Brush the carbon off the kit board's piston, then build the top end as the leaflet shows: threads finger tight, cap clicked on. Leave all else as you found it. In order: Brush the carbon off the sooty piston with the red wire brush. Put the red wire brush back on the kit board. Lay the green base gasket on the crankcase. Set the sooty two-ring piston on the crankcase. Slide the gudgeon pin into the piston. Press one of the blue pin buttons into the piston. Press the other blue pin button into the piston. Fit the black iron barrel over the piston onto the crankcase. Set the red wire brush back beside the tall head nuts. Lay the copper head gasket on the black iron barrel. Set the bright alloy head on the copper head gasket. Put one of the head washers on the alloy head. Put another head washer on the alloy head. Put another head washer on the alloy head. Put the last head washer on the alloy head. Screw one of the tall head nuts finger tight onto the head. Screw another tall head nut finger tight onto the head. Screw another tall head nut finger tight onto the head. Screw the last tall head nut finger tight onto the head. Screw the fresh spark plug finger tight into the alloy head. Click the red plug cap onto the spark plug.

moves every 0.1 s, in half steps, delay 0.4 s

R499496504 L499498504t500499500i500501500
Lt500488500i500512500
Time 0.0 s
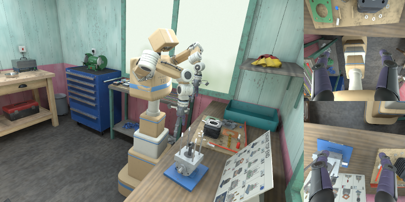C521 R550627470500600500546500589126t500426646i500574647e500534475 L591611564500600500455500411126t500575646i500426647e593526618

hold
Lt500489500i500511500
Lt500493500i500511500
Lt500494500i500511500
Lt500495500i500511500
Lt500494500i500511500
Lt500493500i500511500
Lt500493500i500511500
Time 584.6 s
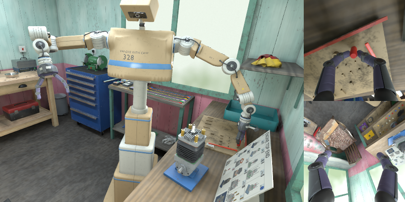C521 R384578456530589466594478525120t500432646i500568647e348526529 L653655489501600500427501432013t500513646i500484646e621540508

L462444482500514500500
L443438469500522500500
L432436463500526500500
L429436460500526500500
L427434460500526500500
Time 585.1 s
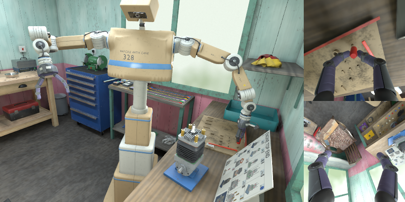C521 R385578456530589466594478525120t500432646i500568647e348526529 L650649487501600500425501434013t500513646i500484646e623535509

L425434459502528501500
L427434460502528501500
L425434459502528501500
L427436461500526500500
L425436459500526500500
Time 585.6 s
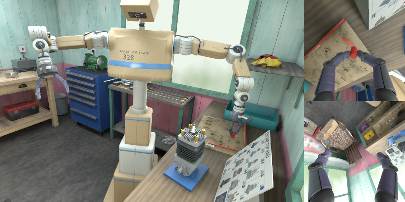C521 R384578456530589466594478525120t500432646i500568647e348526529 L631632476501600499411501454013t500513646i500484646e627523515

L427434460502526501500
L425434461502528501500
L425434461502528501500
L425436461502526501500
L425434459500526500500e464464439
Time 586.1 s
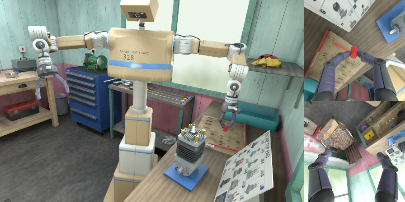C521 R384578456530589466594478525120t500432646i500568647e348526529 L613617466502600499403501477013t500513646i500484646e626520511

L427436460500528500500e457446436
L427434461500528500500e450438438
L427440461502528501500e441438439
L420454457502530501500e427438436
L415470451500532500500e420448438
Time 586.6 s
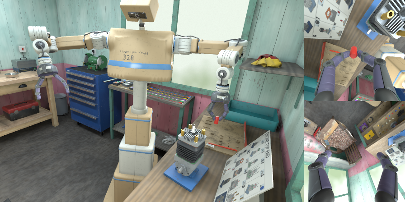C521 R384578456530589466594478525120t500432646i500568647e348526529 L591597453502600498400502505013t500513646i500484646e620514497

L420486455500530500500e424470446
L429496462500526500500
L448504473500520500500
L471508486497512501500
L489506496497506501500
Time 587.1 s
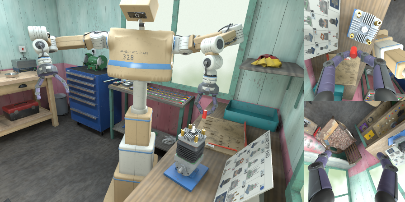C521 R384578456530589466594478525120t500432646i500568647e348526529 L569586440502600499406502533013t500513646i500484646e603497480

L498500499
hold
hold
L501500503
hold
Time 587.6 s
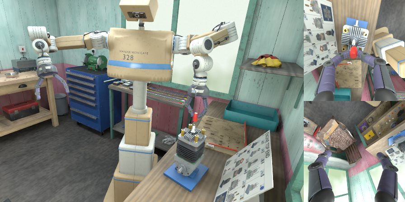C521 R384578456530589466594478525120t500432646i500568647e348526529 L559587434502600498411503546013t500513646i500484646e591496473

hold
hold
L505498504
hold
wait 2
L499508496502500501500
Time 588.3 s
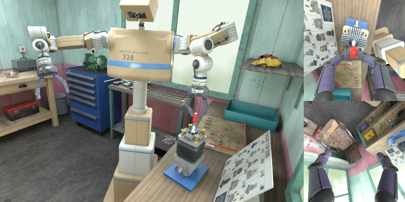C521 R384578456530589466594478525120t500432646i500568647e348526529 L559587434502600498411503545013t500513646i500484646e591497473

L497516490
L496512492
hold
Lt500485493i500524489
hold
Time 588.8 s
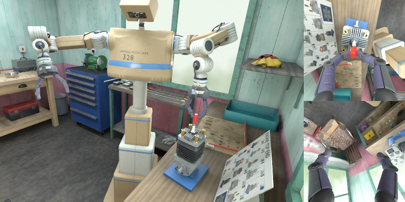C521 R384578456530589466594478525120t500432646i500568647e348526529 L559589433502600499411502545013t500513646i500484646e590497472

hold
L501504503
L501508503
L503512503497500501500
L503514503
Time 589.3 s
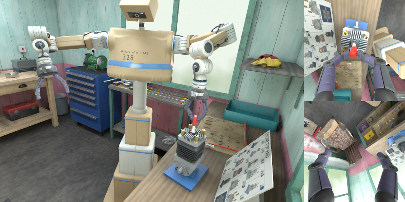C521 R384578456530589466594478525120t500432646i500568647e348526529 L558590432502600499411502545013t500513646i500484646e589498471

L501514503
L501512503
hold
hold
L501498503
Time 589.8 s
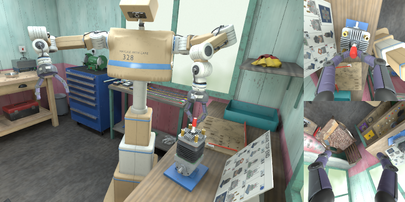C521 R384578456530589466594478525120t500432646i500568647e348526529 L558593432501600498411502545013t500513646i500484646e590500471

hold
Lt500483492i500527487
Lt500480490i500531484
L503498503i500532483
L503504503
L501508503
L501510503
L501514503
L501518503
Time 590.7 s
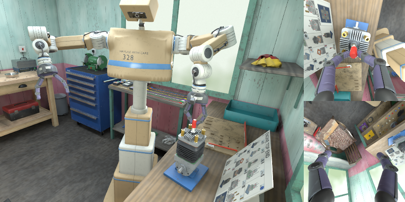C521 R384578456530589466594478525120t500432646i500568647e348526529 L558595432501600498411502545012t500513646i500484646e590501471

L503522503
L503528503t500480490i500531485
L503530503
L503528503
hold
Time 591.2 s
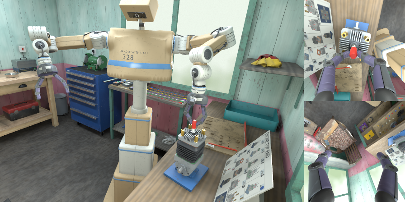C521 R384578457530589466594478525120t500432646i500568647e348526529 L558596432501600498411502545012t500512645i500484645e589502470

hold
hold
L502502505
L502498505
L503498503
